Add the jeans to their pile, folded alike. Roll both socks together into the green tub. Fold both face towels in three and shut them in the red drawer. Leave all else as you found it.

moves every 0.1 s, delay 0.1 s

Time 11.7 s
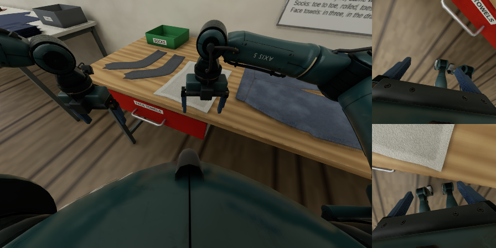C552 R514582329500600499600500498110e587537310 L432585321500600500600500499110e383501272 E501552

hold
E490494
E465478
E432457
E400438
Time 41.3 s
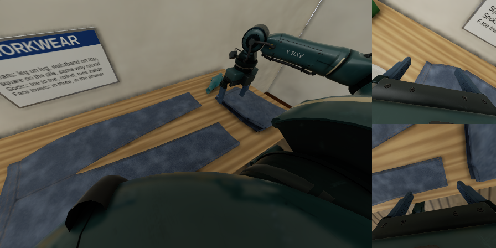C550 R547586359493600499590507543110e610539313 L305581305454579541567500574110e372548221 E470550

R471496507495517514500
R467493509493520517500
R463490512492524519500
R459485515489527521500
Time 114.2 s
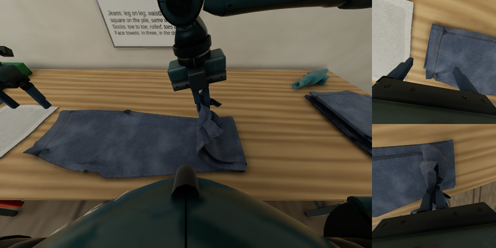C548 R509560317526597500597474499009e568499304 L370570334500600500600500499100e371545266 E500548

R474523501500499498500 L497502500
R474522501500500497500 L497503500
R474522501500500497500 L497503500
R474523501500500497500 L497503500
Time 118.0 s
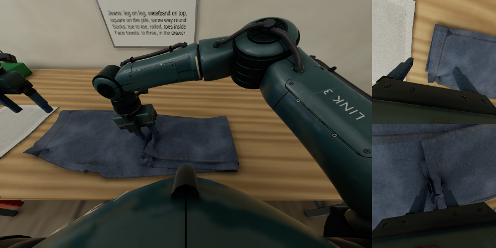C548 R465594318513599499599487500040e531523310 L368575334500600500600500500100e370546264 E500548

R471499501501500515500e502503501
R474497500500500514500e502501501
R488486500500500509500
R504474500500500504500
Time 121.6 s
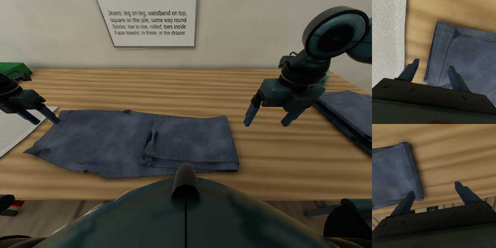C548 R558570314500600500600500500100e623520276 L368591334505600500600495500072e369548261 E500548

L508523499
L503513499
L500508500
L500507500
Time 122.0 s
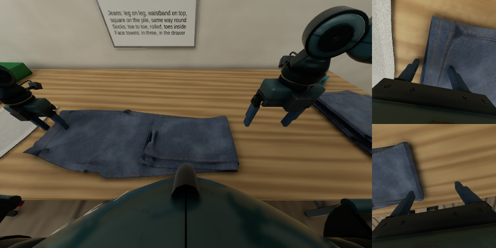C548 R558570314500600500600500500100e623520276 L370598334505600500600495500072e369550260 E500548

L500505500
L500504500
hold
hold
L503504500500500499482
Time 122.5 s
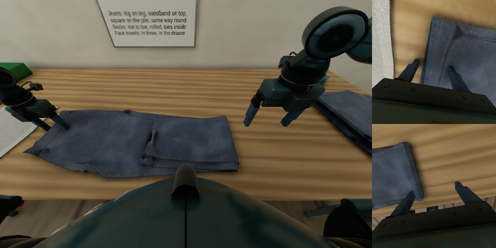C548 R558570314500600500600500500100e623520276 L370599334506600500600494500072e369550260 E500548

L507504500500500498464
L509504500499500498500
L509504500499500498490
L508504500500500498490e499496499
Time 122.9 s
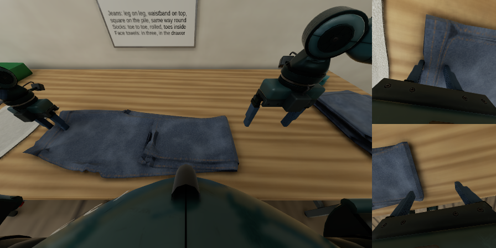C548 R558570314500600500600500500100e623520276 L373599334510600500600490499042e369550260 E500548

L507504500500500498490e499496499
L509504500499500497490
L509503500499500497490
L506504499500500498490
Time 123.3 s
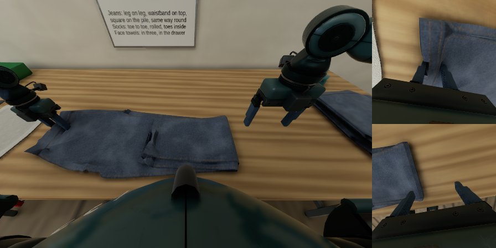C548 R558569314500600500600500500100e623520276 L376598334512599500599488500036e369549260 E500548

L505504499500501499490
L503504500500501499490
L502504500499500500490
L501504500499500500490
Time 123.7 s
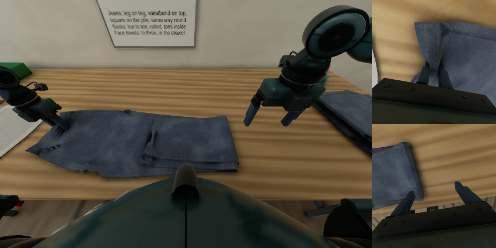C548 R558569314500600500600500500100e623520276 L377598334514599500599486499017e369549259 E500548

L501505500500500500492
L500505500500500500493
L500505500499500500494
L500505500499500500494
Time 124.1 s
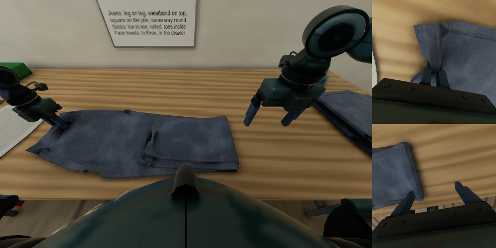C548 R558569314500600500600500500100e623520276 L378598334514599500599486500012e369549259 E500548

L500503500500500501494
L504494500500500502500
L510483500499500503500
L513475500500500504500
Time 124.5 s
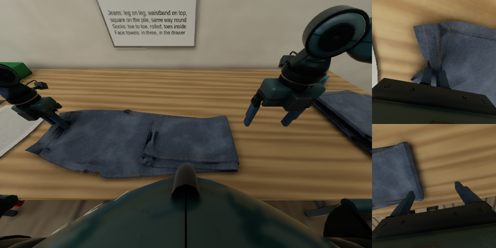C548 R558569314500600500600500500100e623520276 L379596334513599500599487500012e369549259 E500548

L513471500500500504500
L512472499500500504500
L512474500500500503500
L507483500500500502500
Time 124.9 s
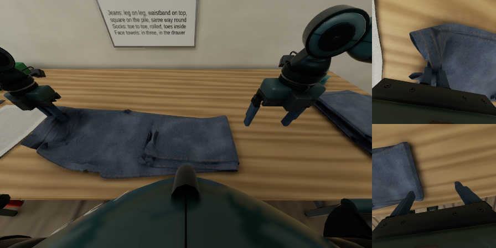C548 R558569314500600500600500500100e623520276 L384585334506600500600494500011e370547262 E500548

hold
hold
hold
hold
hold
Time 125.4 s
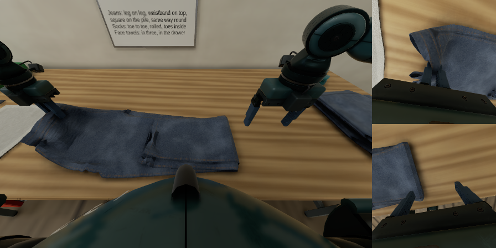C548 R558569314500600500600500500100e623520276 L385582334505600500600495500011e370547263 E500548

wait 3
R510500500 L512486500500500501500
R519500500 L524472500500500502500
R524500500 L531465500500501503500e506495517
R524501500 L530467499e506486518
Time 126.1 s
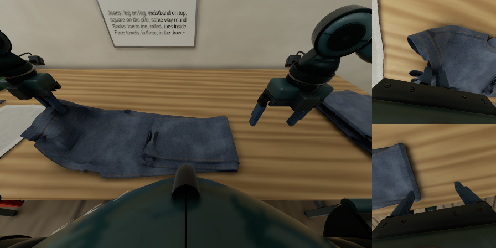C548 R563569314500600500600500500100e625522273 L392574334503600500600497500011e371547266 E500548

R523501499 L529467500500500502500e506480518
R523500499 L529467500500500503500
R524499500 L532469499500500503500e509472515
R524500500 L535473499500500503500e509467514
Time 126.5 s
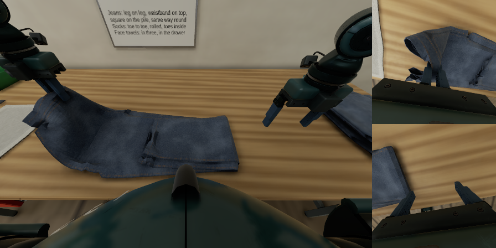C548 R573569314500600500600500500100e629526265 L405560334499600500600501499011e374540273 E500548

R524501500 L537474499500500503500e512469516
R523501500 L537475500500500502500e515472518
R523500500 L537474500500500502500e517471517
R523500499 L537475499500500503500e519469516
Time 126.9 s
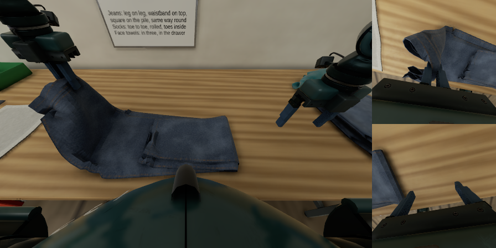C548 R583570314499600500600501500100e632529259 L420550334495600500600505499011e379527280 E500548

R523500500 L539482499500500503500e521469515
R523500500 L542490499500500503500e523468513
R524500500 L543494499500500504500e526466511
R524500500 L543494499500500504500e530463509
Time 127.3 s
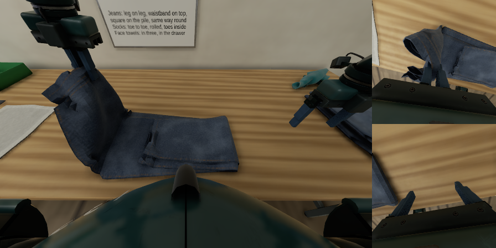C548 R593570314499600500600501500100e634532253 L438543333490599500599510499011e388514287 E500548

R524500500 L543493499500500503500e533463507
R522500499 L542495499500500503500e534472510
R518500500 L539502500500500503500e532485514
R514500500 L536509500500500503500e529493515
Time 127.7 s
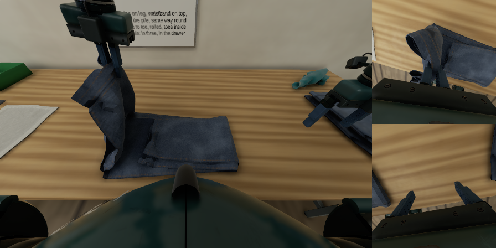C548 R604570314499600500600501500100e635535248 L458542333484599500599516499011e405498292 E500548

R511500500 L535513499500500503500
R511500500 L534513499500500503500
R512500500 L535513500500501503500
R512500500 L535512500501501503500
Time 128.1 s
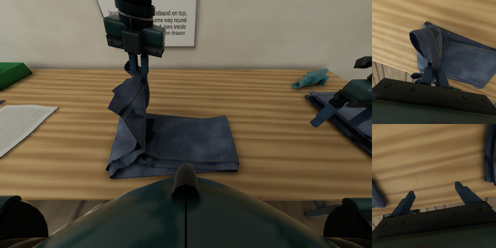C548 R608570314499600500600501500100e635536246 L471547333479598500598521500011e415497297 E500548

R511500499 L535512499501500503500
R511500499 L535513499500500503500e536500510
R507500500 L533518499500500503500e536502509
L532522499500500502500
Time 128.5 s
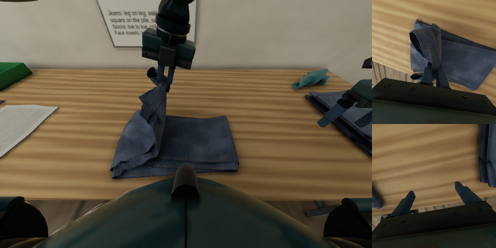C548 R613570313500600500600500500100e635537245 L486552333474597500597526499011e429497303 E500548

L532524500500500502500
L532524500500500502500
L532524499501500502500
L532524499501500502500
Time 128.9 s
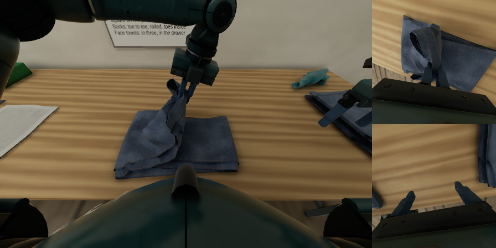C548 R613569314500600500600500500100e635537245 L500563332471596500596529499011e444502307 E500548

L532524499500500502500e537514503
L532524500e537515501
L528523500500500501500
L525522499
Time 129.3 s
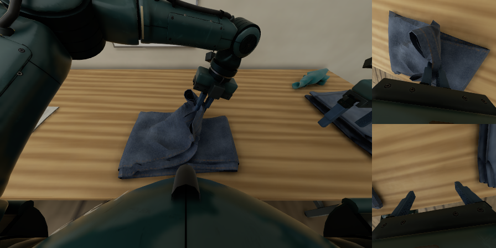C548 R613570314500600500600500500100e635537245 L513573332468595500595532500011e459508308 E500548

R500500500 L522521499
L522522499500501500500
L523522500500501501500
L521520499
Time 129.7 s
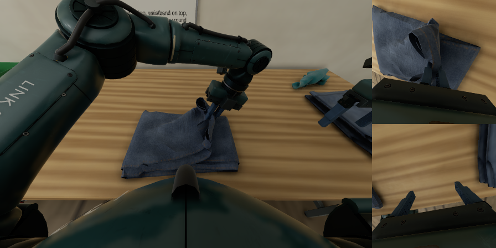C548 R613569314500600500600500500100e635537245 L523583332467594500594533499011e470516308 E500548

L513512499
hold
hold
L500500500
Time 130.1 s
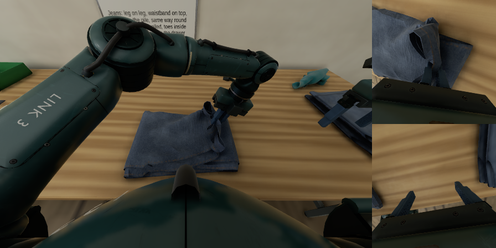C548 R613569314500600500600500500100e635537245 L527587332466594500594534499011e477521306 E500548

hold
hold
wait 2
L501501500500500499510
L502502500500500498516
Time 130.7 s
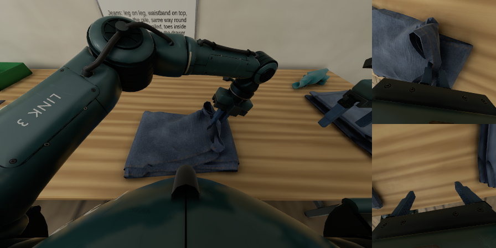C548 R613570313500600500600500500100e635537245 L527587332466594500594534499011e477521306 E500548

L503503500500500498500
L502503500500500498518
L502503500500500498500
L503503500500500497500
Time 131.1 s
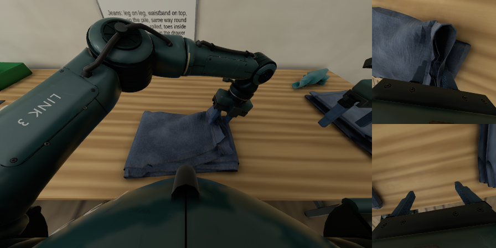C548 R613570314500600500600500500100e635537245 L528589332469595500595531499040e476521307 E500548

L511504500500500492500
L520504500500499488500
L525504500500499486500
L526503500500500486500
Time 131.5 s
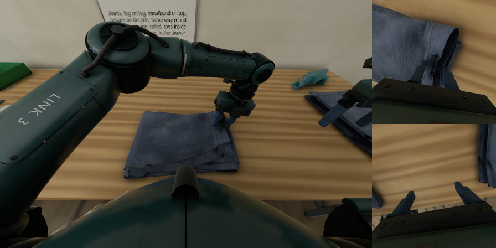C548 R613569313500600500600500500100e635537245 L534590332481598500598519500040e475522308 E500548

L528502500500500484500
L530501500500500483500
L532500499500500482500
L530497499500500483500
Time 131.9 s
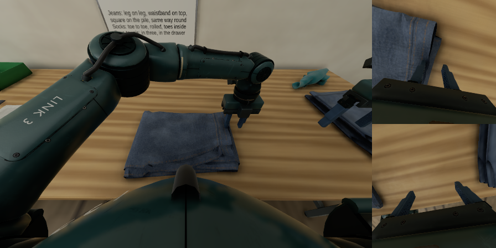C548 R613569313500600500600500500100e635537245 L546591332505600500600495500040e473525309 E500548

L518484500500500489500e496495501
L504469500e497484499
L498461500e497479497
L493464500500500500506e493481498
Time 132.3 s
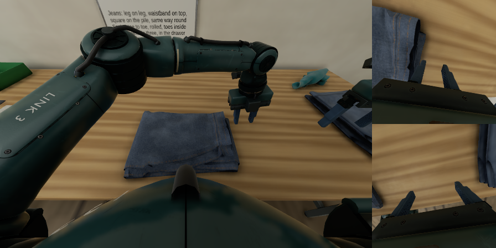C548 R613570314500600500600500500100e635537245 L552580332518598500598482500040e471522309 E500548

L476477500500500501500e477484504
L458490498500500502509e460488509
L448497497500500503500e451489508
L447498497500500503505e451490505
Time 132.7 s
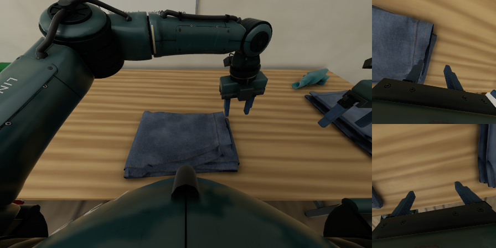C548 R613570313500600500600500500100e635537244 L540574331516599500599484500053e462517311 E500548

L448499496499500503500e453491502
L448498497499500503507e453493499
L447498497e453495496
L448499497500500503505e455496493
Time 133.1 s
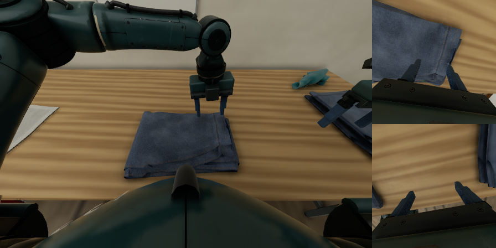C548 R613570314500600500600500500100e635537244 L518573330513599500599487500065e441513312 E500548

L447498497500500503500e455497490
L448498497499500503507e456498488
L448498497499500503500
L448498497500500503505
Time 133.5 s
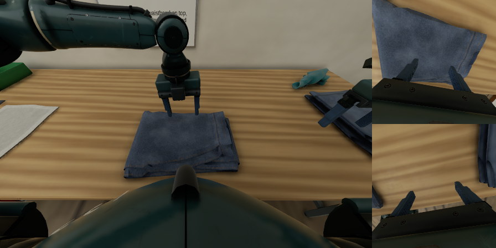C548 R613570314500600500600500500100e635537245 L496572328509600500600491500077e421512308 E500548

L448498497500500503500
L448497497500500503506
L448497497500500503500e464502476
L449498497500500503507e465503474
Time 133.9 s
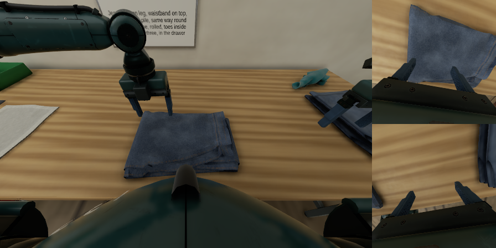C548 R613570313500600500600500500100e635537244 L473571327506600500600494500088e403513300 E500548

L449498497499500503500e467506473
L448498497499500503505e468508471
L448498497500500503500e470509470
L452497498500500503500
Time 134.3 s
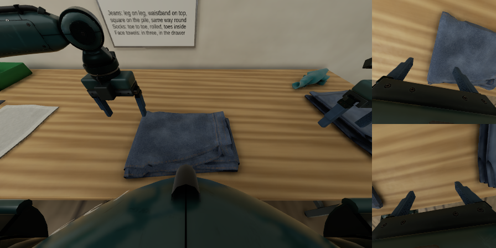C548 R613570313500600500600500500100e635537244 L451570326502600500600498500100e388516288 E500548

L470499498
hold
L500500500
hold
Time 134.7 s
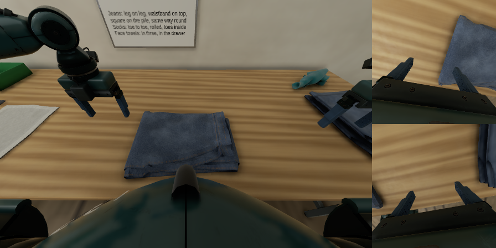C548 R613570313500600500600500500100e635537244 L440570325500600500600500499100e381519280 E500548

R497500501500500500495
R480503503500500502500
R463506506500500504493
R454508507500500504500
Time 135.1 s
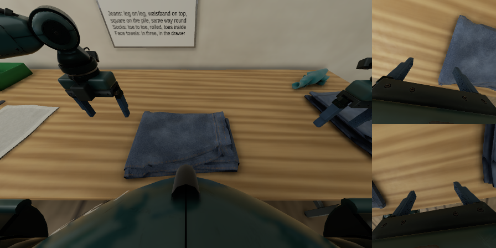C548 R607571314498600500600502500091e635537246 L440570325500600500600500499100e381519280 E500548

R453508507500500504495
R453507507500500505500
R453507507500500505496
R453507507500500505500e493489524
